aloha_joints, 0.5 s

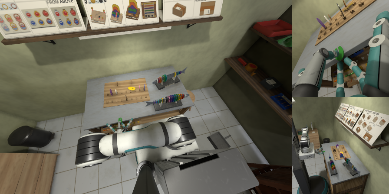R joints -88 73 114 -93 70 7, 305 337 4, 94 -1 -34, -34 0 -94, 22, tips 0 -19 147, 112 -37 129, 11 15 146, -11 15 146, -108 -35 133. Torso joints 766. Base. Head -14 59. Camera 5 174 896, 50 -13 -86, -24 -97 0
[-1.543, 1.282, 1.983, -1.629, 1.227, 0.130, 0.14, 0.000, -0.019, 0.147, 0.112, -0.037, 0.129, 0.011, 0.015, 0.146, -0.011, 0.015, 0.146, -0.108, -0.035, 0.133, 0.766, 0.000, 0.000, 0.000, -0.243, 1.032]

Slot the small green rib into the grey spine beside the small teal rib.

[-1.536, 1.282, 1.983, -1.636, 1.228, 0.130, 0.08, 0.000, -0.014, 0.147, 0.113, -0.037, 0.129, 0.008, 0.011, 0.146, -0.008, 0.011, 0.146, -0.113, -0.037, 0.129, 0.766, 0.000, 0.000, 0.000, -0.243, 1.032]
